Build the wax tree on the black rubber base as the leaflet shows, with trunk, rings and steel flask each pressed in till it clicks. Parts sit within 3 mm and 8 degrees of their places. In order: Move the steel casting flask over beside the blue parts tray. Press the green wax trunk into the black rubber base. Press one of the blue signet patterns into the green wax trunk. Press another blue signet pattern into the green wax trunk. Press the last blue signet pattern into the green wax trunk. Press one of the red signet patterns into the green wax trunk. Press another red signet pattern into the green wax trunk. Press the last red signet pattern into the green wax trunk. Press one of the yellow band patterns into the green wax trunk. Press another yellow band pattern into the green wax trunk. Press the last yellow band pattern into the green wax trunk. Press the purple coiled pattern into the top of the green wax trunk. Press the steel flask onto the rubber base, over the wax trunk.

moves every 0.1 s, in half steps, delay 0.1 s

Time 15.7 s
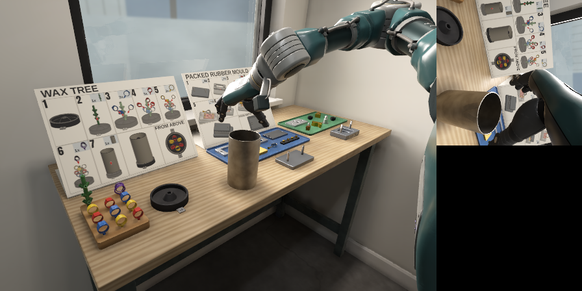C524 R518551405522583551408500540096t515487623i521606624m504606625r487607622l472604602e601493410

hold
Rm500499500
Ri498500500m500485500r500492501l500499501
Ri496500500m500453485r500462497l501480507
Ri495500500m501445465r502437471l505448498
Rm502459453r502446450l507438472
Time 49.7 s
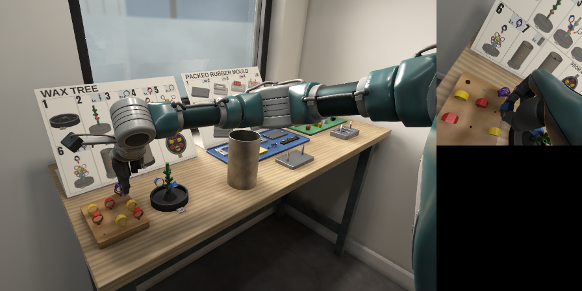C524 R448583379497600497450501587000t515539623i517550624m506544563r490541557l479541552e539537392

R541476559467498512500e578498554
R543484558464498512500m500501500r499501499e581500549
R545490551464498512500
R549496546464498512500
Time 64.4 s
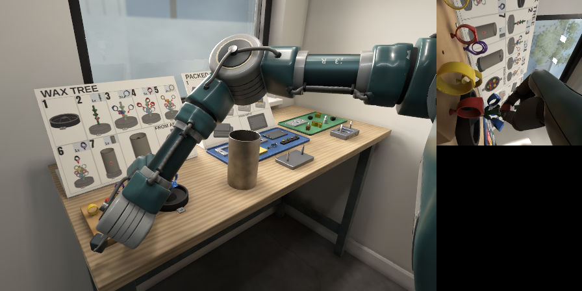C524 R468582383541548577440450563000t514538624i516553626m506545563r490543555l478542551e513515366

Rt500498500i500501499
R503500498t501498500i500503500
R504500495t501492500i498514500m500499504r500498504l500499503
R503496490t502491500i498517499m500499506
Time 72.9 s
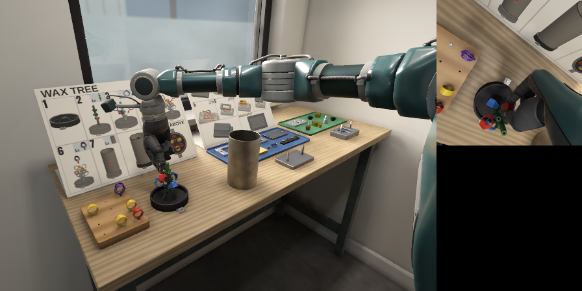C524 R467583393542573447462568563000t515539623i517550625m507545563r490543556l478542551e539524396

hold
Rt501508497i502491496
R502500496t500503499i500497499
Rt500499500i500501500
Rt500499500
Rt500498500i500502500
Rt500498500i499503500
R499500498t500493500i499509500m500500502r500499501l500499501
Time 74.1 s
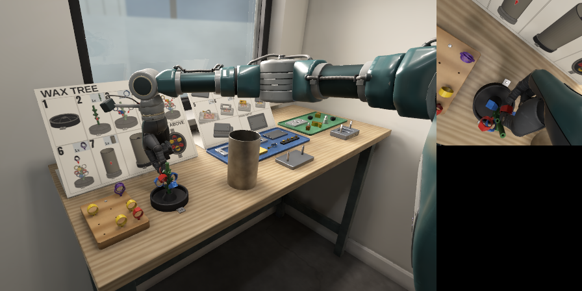C524 R466581395542573447462568563010t515529624i515563625m507545567r490540560l478541554e537523395

R478472494516500511500t501500500m499501503r500500502l501500502
R479486478522502516500t500505500m499500502r500500502l500500502
R481498462526502521500m500500502r500500502
R486504451530502523500m500499503r500500502e518492514
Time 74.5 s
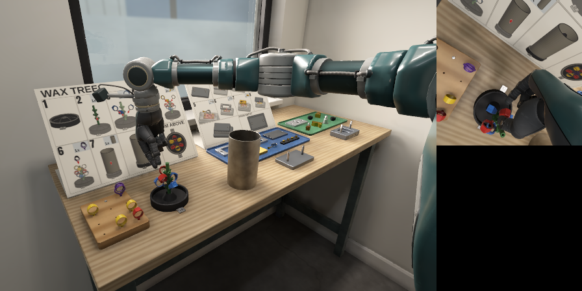C524 R461577393535582456457556571010t515528624i515563626m506544572r490540563l478540558e539521396

R488506447530502523500m500500502r500500502
R493506443527502522500r500500502l501499501
R496506438527502522500
R503506433527502522500
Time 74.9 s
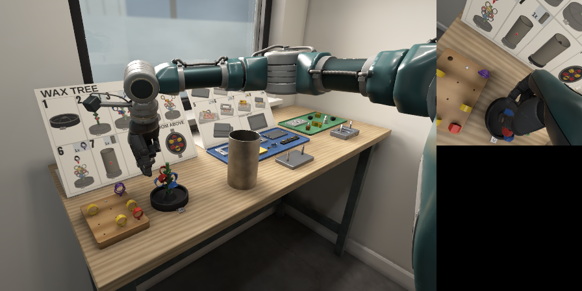C524 R458579383520594474451533581008t515530625i515563626m506544574r490540566l478539560e541519398

R505506426527502522500
R508508424527502522500
R507510425526502521500e476506481
R507520442520502517500e474508479
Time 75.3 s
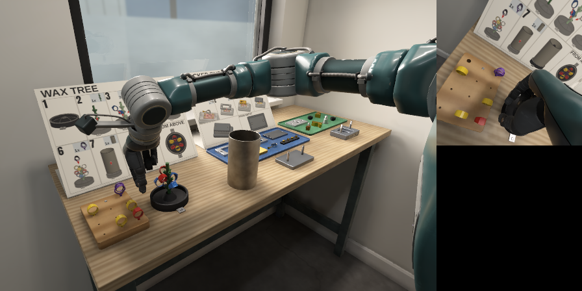C524 R458581369504600493449508586008t515530625i515563626m506544574r490540566l479539560e538520395

R504528462513502510500
R503522480506502505500
hold
hold
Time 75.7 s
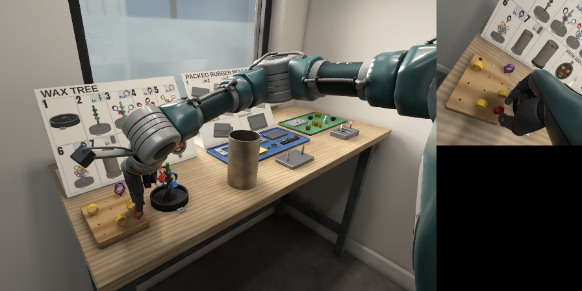C524 R458585362497600501450497586008t515530625i515563626m506544574r490540566l479539560e535522393

hold
R499510498500500497500
R499522498499498496500
R499528498
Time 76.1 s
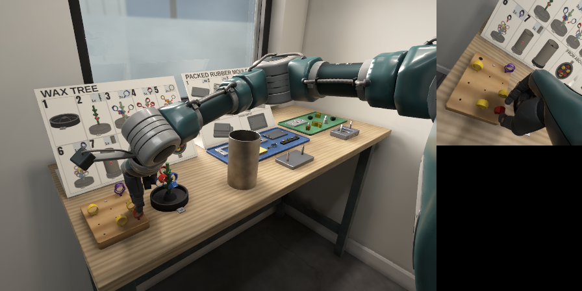C524 R458587363498600501449498586008t515530625i515563626m506544574r490540566l479539560e535524393

R502524499
R502514499
R500504497
hold
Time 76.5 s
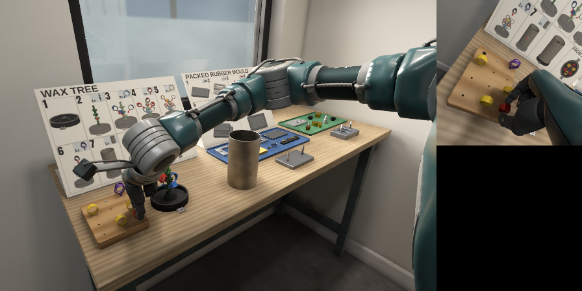C524 R458591363499600501449499586008t515530625i515563626m506544574r490540566l479539560e535526392

hold
Rt500504500i500497500
Rt500506500i500495500
Rt500506500i500495500
Rt500506500i501494500
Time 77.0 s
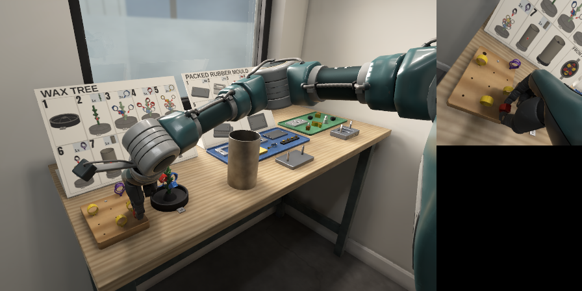C524 R458591363499600501449499586001t515535625i516559626m506544574r490540566l479539560e535526392

Rt500505500i501494500
Rt500502500
Rt501506498i501494498m500500499r500500499l500500499
Rt501512495i501489495m500500497r500500497l500500497
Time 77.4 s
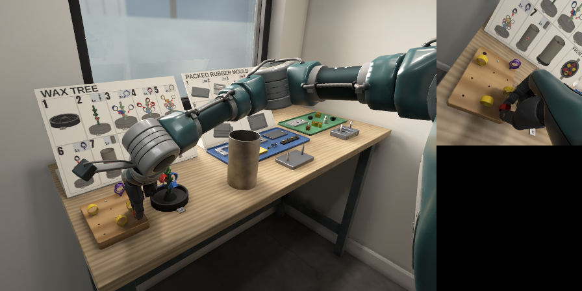C524 R458591363499600501449499586000t515536625i516556626m506544574r490540566l479539560e535526392

Rt502516494i502486494l501500497
Rm500500497r500500497
Rm500500497r500500497l501501497
Rm500500497
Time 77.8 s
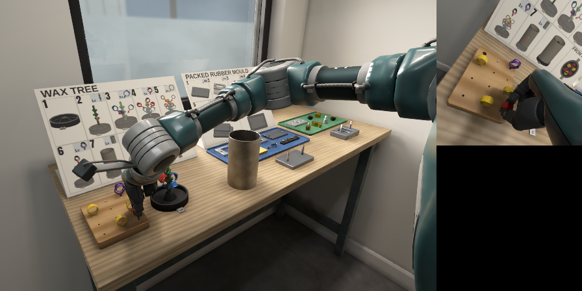C524 R458591363499600501449499586000t515541623i517552624m506544570r490540562l479539556e535526392

Rm500500497r500500497l500500498
R502494499m500500497r500501497l500500498
R504472499501500502500m500500497l500500498
R510450503500500507500m500500497r500501498l500501498
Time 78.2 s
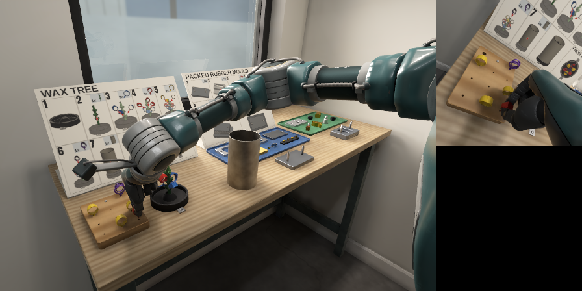C524 R458589363498600501449498586000t515541623i517552624m506544566r490540559l479540553e535525393

R530452513497500520500m500500497r500501498l500501498e542476536
R554470525496502531500
R564484532495500536500m500501498r499501499l500501499
R562488533493500538500r499501499l500501499
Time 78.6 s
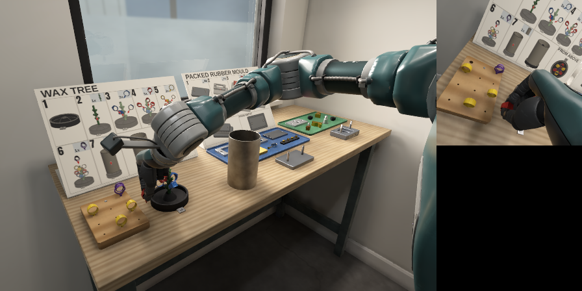C524 R467581367479598499450490586000t515541623i517552624m506544564r490541557l478541552e549522402

R556488535493500538500
R552490539494500539500r500502499e609514536
R546490548494500539500
R541490554494500539500
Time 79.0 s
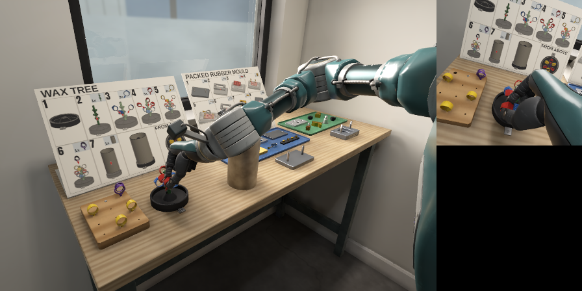C524 R477578376453588495454481587000t515541623i517552624m506545563r490543556l478542551e572526410

R539490558494502539500
R530494557493502538500
R511508542494500529500
R492520526497500520500e519514496
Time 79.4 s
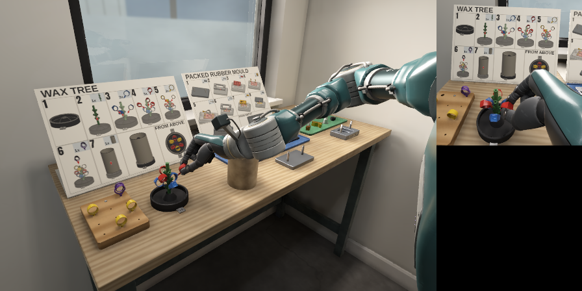C524 R482577388432573492461474588000t515541623i517552624m506545563r490543556l478542551e592529411

R487518510
hold
hold
hold
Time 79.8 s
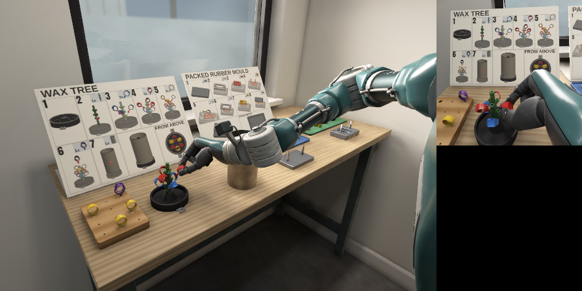C524 R480579389429570492462472588000t515541623i517552624m506545563r490543556l478542551e592530411

R497502500505494504500
R490506500509488506500
R489512498508488504500
R489510496
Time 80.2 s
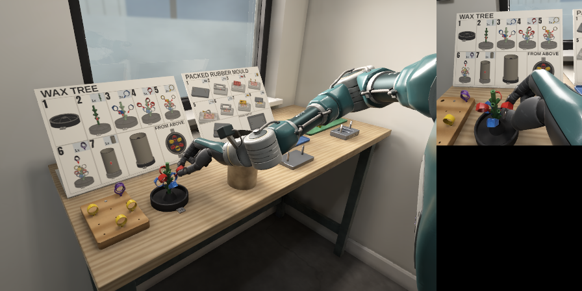C524 R479581390428569490457468584000t515541623i517552624m506545563r490543556l478542551e592531411

R493506498503498500500
hold
hold
hold
R495502496
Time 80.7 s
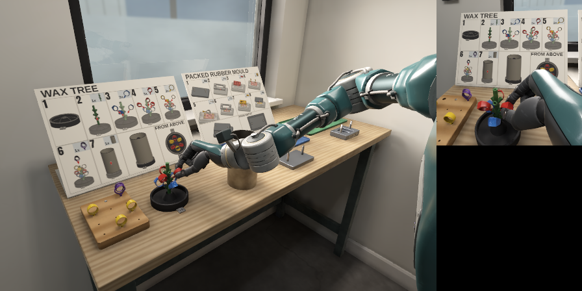C524 R478582390428569490457467584000t515541623i517552624m506545563r490543556l478542551e592532411

R492506496
hold
hold
hold
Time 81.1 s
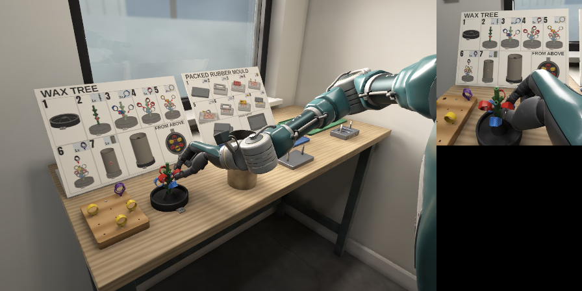C524 R477582389428569490457467584000t515541623i517551624m506545563r490543556l478542551e591533411

R500498497
R503496498
hold
hold
R500498497t501509497i501492497
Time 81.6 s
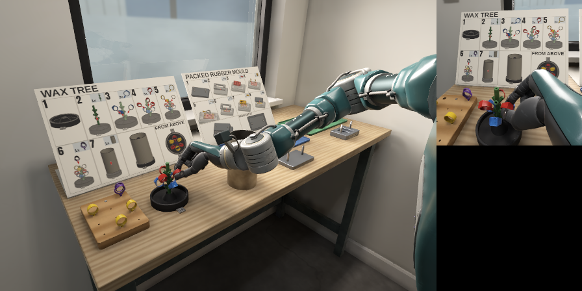C524 R477582389428569490457467584000t515540624i517552624m506545563r490543556l478542551e591533411

Rt500503499i500497499
Rt500499500i500501500
Rt500499500i500501500
R499500498t500498500i500502500
Rt500498500i499503500
R502498499t500494500i499507500m500500502r500499501l500499501
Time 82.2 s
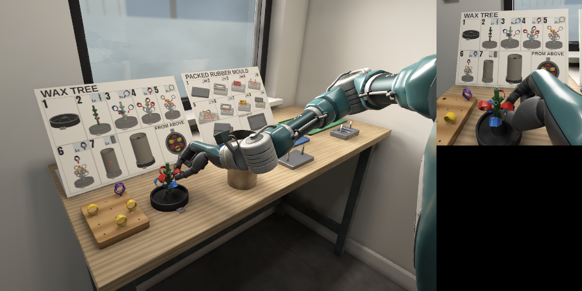C524 R477582390428569490457467584000t515538624i517554624m506545563r490543556l478542551e591533411

R506494498t500494500i499508500m500501504r500499502
R520480500t500495501i499507501m500500505r500498506l501498505
R527464500t500497501m500498507r500499504l501499504
R511442494498500497500r500498506e515464506
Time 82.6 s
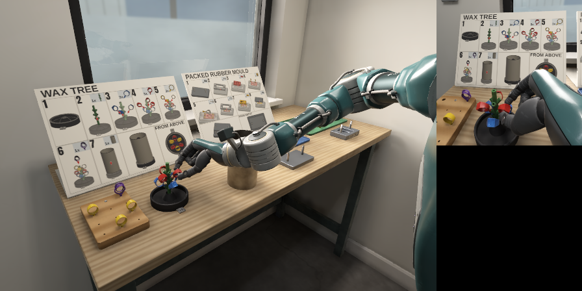C524 R480579390428569490457467584007t515532624i515562625m506545569r490541561l478539555e595530411

R482428483494498492500i500501500m500499504r500499505l500500502e480456507
R450430470492498486500m500500502e443456507
R430444463491498482500m500500502l500500502e418462504
R414470459490498480500m500500502r500500501e396470495
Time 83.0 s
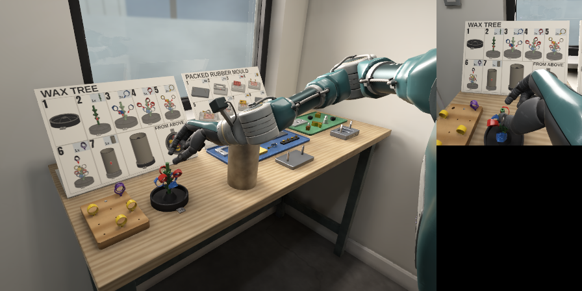C524 R472566385434574486453475585007t515531625i516563625m506543573r490540565l478539557e585522412

R409498455487498480500l500500502e389482485
R409522455487498480500t500499500e390494477
R412534456487500480500l501500501e396498471
R415542456488500481500l501500501e401504464
